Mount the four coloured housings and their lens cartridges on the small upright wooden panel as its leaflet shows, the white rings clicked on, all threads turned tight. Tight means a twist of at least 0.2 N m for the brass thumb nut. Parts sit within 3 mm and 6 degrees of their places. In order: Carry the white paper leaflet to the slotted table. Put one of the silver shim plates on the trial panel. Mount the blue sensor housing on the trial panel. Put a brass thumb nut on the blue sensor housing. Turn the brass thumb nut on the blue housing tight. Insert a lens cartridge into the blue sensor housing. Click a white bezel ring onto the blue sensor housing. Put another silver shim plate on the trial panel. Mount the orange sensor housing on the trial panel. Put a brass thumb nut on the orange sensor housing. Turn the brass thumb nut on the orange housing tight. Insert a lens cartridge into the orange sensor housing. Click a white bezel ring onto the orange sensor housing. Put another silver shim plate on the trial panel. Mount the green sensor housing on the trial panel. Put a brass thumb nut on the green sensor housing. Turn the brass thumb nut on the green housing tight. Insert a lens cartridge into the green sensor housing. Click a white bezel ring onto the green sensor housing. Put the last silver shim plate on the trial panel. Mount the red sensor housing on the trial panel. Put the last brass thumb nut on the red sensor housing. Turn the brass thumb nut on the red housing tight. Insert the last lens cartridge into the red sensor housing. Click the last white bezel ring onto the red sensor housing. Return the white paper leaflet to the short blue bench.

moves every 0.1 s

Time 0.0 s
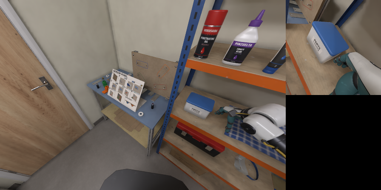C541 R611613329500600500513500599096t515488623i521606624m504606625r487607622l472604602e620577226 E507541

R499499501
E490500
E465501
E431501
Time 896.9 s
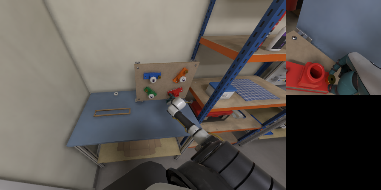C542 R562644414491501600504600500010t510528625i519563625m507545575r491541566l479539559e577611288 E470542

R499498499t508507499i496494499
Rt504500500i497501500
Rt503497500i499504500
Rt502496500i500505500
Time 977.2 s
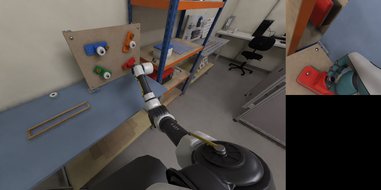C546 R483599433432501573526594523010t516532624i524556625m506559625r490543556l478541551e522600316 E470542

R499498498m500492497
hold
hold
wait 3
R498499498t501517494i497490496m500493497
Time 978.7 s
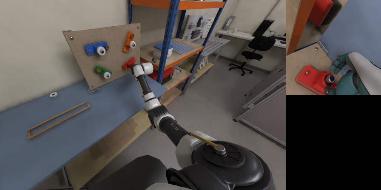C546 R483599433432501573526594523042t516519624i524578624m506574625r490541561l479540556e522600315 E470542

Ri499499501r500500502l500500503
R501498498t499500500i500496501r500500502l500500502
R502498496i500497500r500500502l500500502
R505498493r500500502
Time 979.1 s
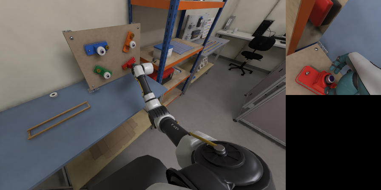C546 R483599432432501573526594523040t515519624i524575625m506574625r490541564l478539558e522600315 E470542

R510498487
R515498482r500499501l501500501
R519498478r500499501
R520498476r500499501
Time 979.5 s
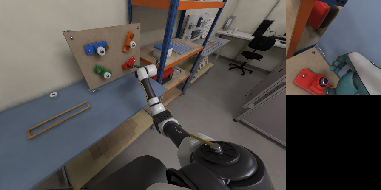C546 R490599425432501573526594523040t515519624i524574625m506574625r490540565l479539560e528605312 E470542

R514498482500500500500
R506498491
hold
hold
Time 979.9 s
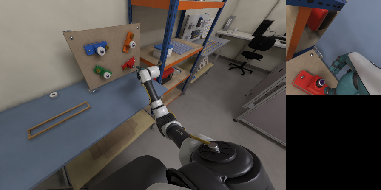C546 R492599422432501573526594523040t515519624i524574625m506574625r490540566l479539560e533608309 E470542

hold
hold
hold
R501498498
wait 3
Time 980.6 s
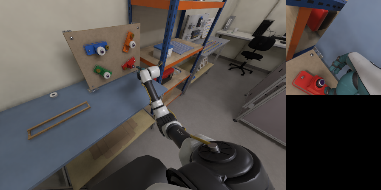C546 R493599422432501573526594523040t515519624i524574625m506574625r490540566l479539560e533608309 E470542

R514501485498498495500t500490500i500510500m500510500
R529505470496496489500t500489500i500511500m500511500
R536507459494493484500i500509500m500509500
R533507457494492484500
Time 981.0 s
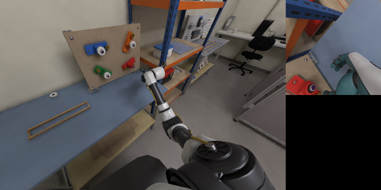C546 R501602413430513570536591520060t515510624i524584625m506584625r490540566l479539560e544611306 E470542

R527507456494491484500
R522507456493491484500
R519506455493490483500
R517506455493490483500
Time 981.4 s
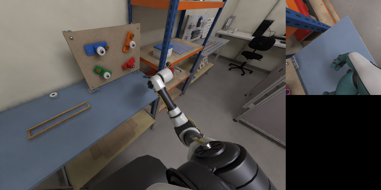C546 R511606396427534560553583518062t515508624i524585625m506585625r490540566l479539560e559612300 E470542

R515506455493489484500
R513504458494490485500
R508502472496493490500
R503500487
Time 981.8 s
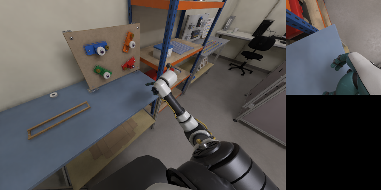C546 R516609381429551548565573519062t515508624i524585625m506585625r490540566l479539560e569610296 E470542

hold
hold
hold
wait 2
R498499499
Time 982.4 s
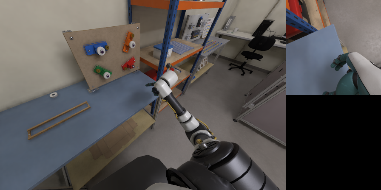C546 R516609381429552547566573519062t515508624i524585625m506585625r490540566l479539560e570610296 E470542

hold
hold
hold
hold
B500499504
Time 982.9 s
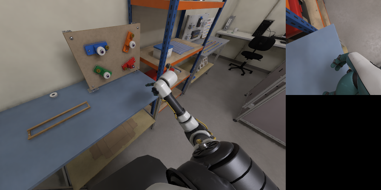C546 R516609381429552547566573519062t515508624i524585625m506585625r490540566l479539560e569610296 E470542

B501499511
B501498520
B501497528
B501495536
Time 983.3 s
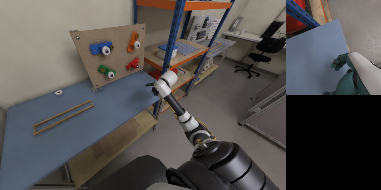C546 R516609381429552547566573519062t515508624i524585625m506585625r490540566l479539560e569610296 E470542

B502494543
B503493551
B503493557
B503493563
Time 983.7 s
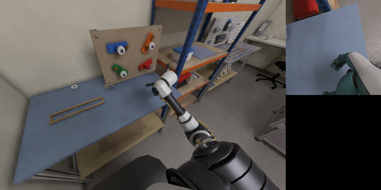C546 R516609381429552547566573519062t515508624i524585625m506585625r490540566l479539560e569610296 E470542

B504492568
B504491573
B504490577
B504490581
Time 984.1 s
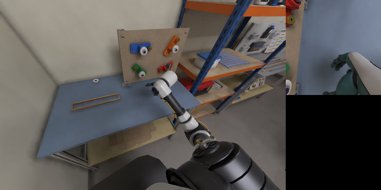C546 R516609381429552547566573519062t515508624i524585625m506585625r490540566l479539560e569610296 E470542

B504490583
B504490584
B505490585
B505489585
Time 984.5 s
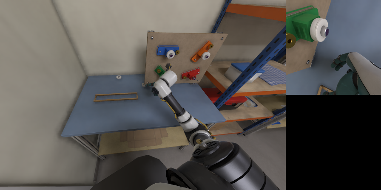C546 R516609381429552547566573519062t515508624i524585625m506585625r490540566l479539560e569610296 E470542

B504489584
B504490583
B504491581
B504491577
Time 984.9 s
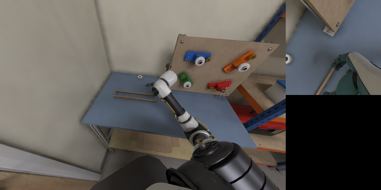C546 R516609381429552547566573519062t515508624i524585625m506585625r490540566l479539560e569610296 E470542

B504491573
B504491568
B503492562
B503493557
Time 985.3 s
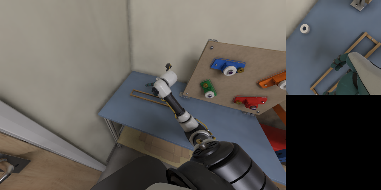C546 R516609381429552547566573519062t515508624i524585625m506585625r490540566l479539560e569610296 E470542

B503494550
B502495543
B501496535
B501497527
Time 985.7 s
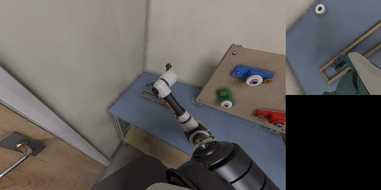C546 R516609380429552547566573519062t515508624i524585625m506585625r490540566l479539560e569610296 E470542

B501497519
B501498510
hold
hold
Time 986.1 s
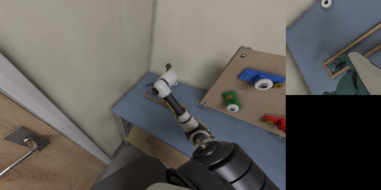C546 R516609380429552547566573519062t515508624i524585625m506585625r490540566l479539560e569610296 E470542

hold
R509496517503498495500
R519495536506496489500
R527495548507494485500
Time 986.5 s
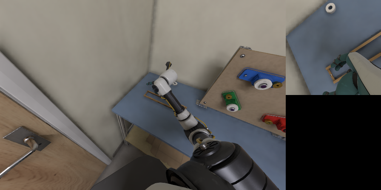C546 R519609387431555547570568523062t515508624i524585625m506585625r490540566l479539560e568609299 E470542

R529496547506493484500
R531497543505493483500
R532498540504493482500
R531499535502493481500
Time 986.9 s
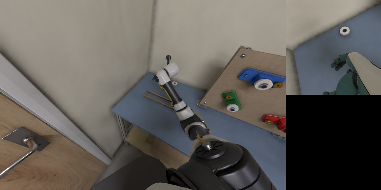C546 R530609402438565544579552533062t515508624i524585625m506585625r490540566l479539560e563604307 E470542

R530500532500492481500
R529501527499492482500
R529502524498492482500
R527502520496491483500
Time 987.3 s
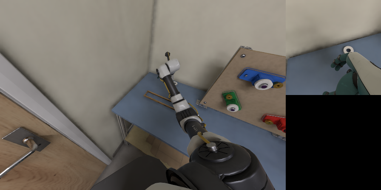C546 R544611416453580537585530543062t515508624i524585625m506585625r490540566l479539560e557599314 E470542

R525503517495491483500
R523503513494490484500
R523504510493490484500
R522504507492490485500
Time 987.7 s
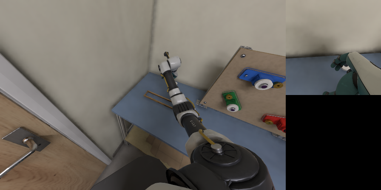C546 R554613421467591524583517553062t515508624i524585625m506585625r490540566l479539560e553594320 E470542

R521506505491490485500
R521506503491490486500
R522505501491490486500
R527502500491490486500
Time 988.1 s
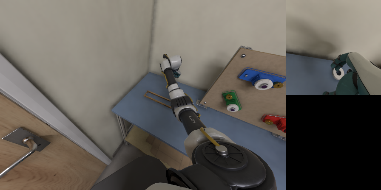C546 R563616423483598508578509562062t515508624i524585625m506585625r490540566l479539560e549588324 E470542

R531498500492491486500
R531492501495494488500
R527488502499497491500
R517489501501499495500
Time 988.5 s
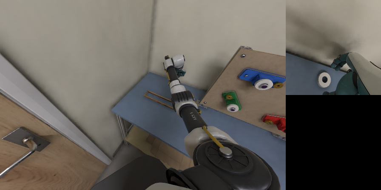C546 R574616423497600499573503569062t515508624i524585625m506585625r490540566l479539560e549582327 E470542

R507493499501499498500
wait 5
R499498498
hold
hold
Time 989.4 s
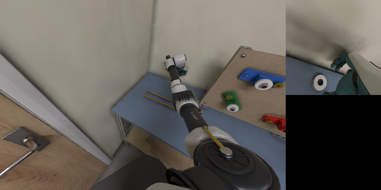C546 R577614424500600500572500570062t515508624i524585625m506585625r490540566l479539560e550582327 E470542

R499514499
R499530500
R499539499
R500533499
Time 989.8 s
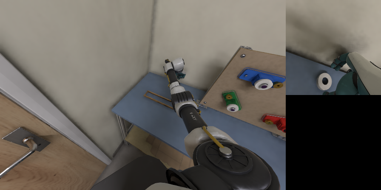C546 R577624424500600500572500570062t515508624i524585625m506585625r490540566l479539560e549583327 E470542

R500523498
R500514497
R500505497
hold
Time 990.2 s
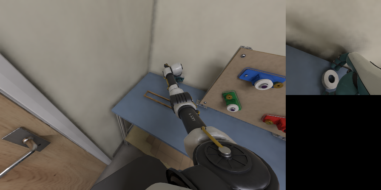C546 R577631424500600500572500570062t515508624i524585625m506585625r490540566l479539560e548584326 E470542

R499498498
hold
hold
Rt500506500i500495500m500495500
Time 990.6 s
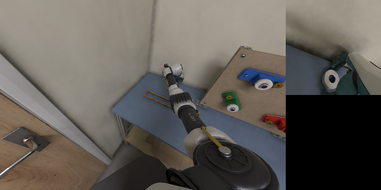C546 R577631424500600500572500570062t515508624i524585625m506585625r490540566l479539560e548584326 E470542

hold
Ri500495500m500495500
Rt500504500i500495500m500495500
Rt500504500i500495500m500495500
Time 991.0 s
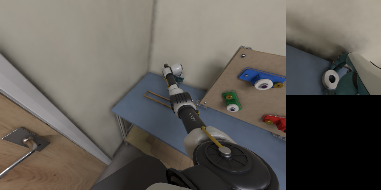C546 R577631424500600500572500570050t515514624i524579625m506579625r490540566l479539560e548584326 E470542

Rt500504500i500495500m500495500
Rt500504500i500495500m500495500
Rt500499500i500495500m500498500
Rt500506499i500498499m500497499
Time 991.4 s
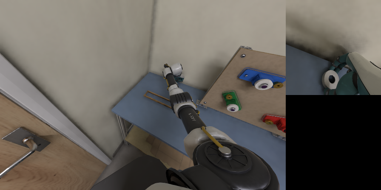C546 R577631424500600500572500570043t515516625i524574626m506574626r490540566l479539560e548584326 E470542

Rt502521496i499492498m500491497r500501498l500500498
Rt503535490i498486497m499485495r500500497
Rt503537488i498483496m499483494r500500497l500500497
Rt503536488i498481495m499481493r500500497
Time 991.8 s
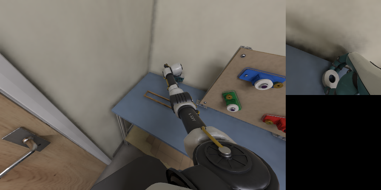C546 R577631424500600500572500570039t515520624i524574625m505574625r490540563l479539557e548584326 E470542

Ri498480495r500500497l501500498
Rr500500497l501501498
Rr500500497l501501498
Rl500500498
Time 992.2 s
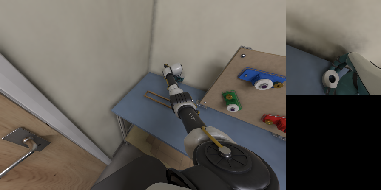C546 R577631424500600500572500570039t515519624i524573625m505573625r490540559l479540554e548584326 E470542

R499496497m501482494r500501497l500500498
R497488495
R491481493501501501500t502536488l500501498
R477483495504502505500
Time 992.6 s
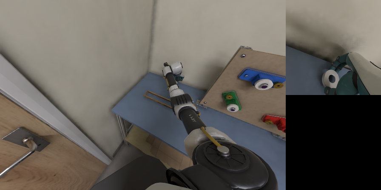C546 R575627423499600501572500569039t515519624i524573625m507574625r491541557l479541552e549586325 E470542

R464491497506503510500r499501499
R460491500510504513500
R464484501513505513500
R470478501514506513500
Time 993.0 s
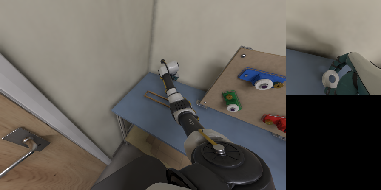C546 R560623424484597516576502565039t514519624i524573625m507574625r490542556l479541551e549593321 E470542

R473474500514505513500
R474471498514505514500
R474469495514504514500
R473468492514503515500
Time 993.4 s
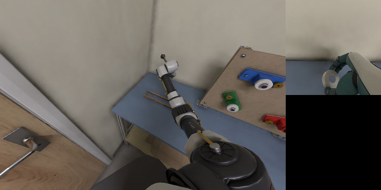C546 R549612425468588535580505560039t514519624i524573625m507574625r490542556l479541551e552597317 E470542

R471468489514502515500
R470468485513502516500
R468468482511501516500t505536488r500501499l500501499
R467467478510500517500
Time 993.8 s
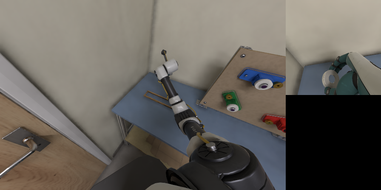C546 R537600420452572550579511560039t515519624i524573625m507574625r490542556l478542551e556602312 E470542

R466468474509499517500
R466470469508498518500
R466471467507497518500
R466473464506496518500
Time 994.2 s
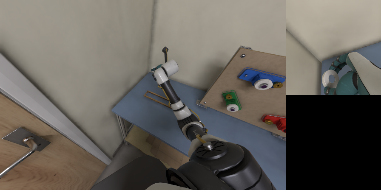C546 R525589410438556555575522562039t516519624i524573625m507573625r490543555l478542551e561605307 E470542

R467474462505495517500
R468476459504494516500
R471477461503494515500
R480485473501496510500
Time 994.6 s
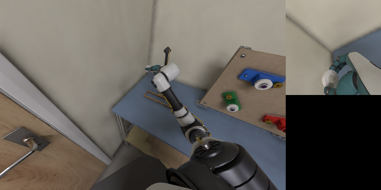C546 R511579394423535553564534569039t516519624i524573625m507573625r490543555l478542551e564608302 E470542

R491493488
hold
hold
R500498499
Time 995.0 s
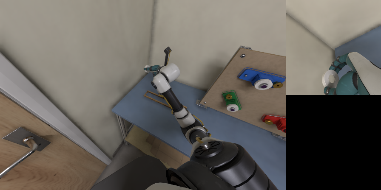C546 R510578393422534552563536569039t516519624i524573625m507573625r490543555l478542551e565609301 E470542

B500500498
B499502492
B498504483
B497506473
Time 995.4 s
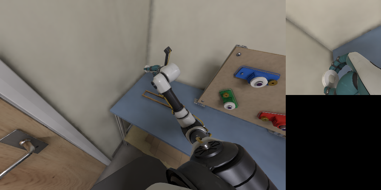C546 R510578392422534552562536569039t516519624i524573625m507573625r490543555l478542551e564608301 E470542

B496507464
B495509455
B494511448
Rt502536487 B494513440
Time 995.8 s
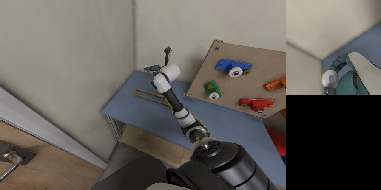C546 R510578392422534552562536570039t516519624i524573625m507573625r490543555l478542551e564608303 E470542

B493514434
B493515429
B492516424
B492517419
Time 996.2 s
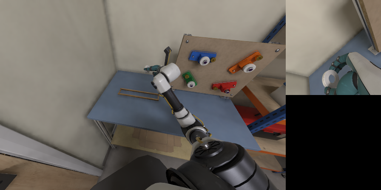C546 R510578392422535552562536570039t515519624i524573625m507574625r490543555l478542551e563608304 E470542

B491517417
B491518417
B492518417
B492518417
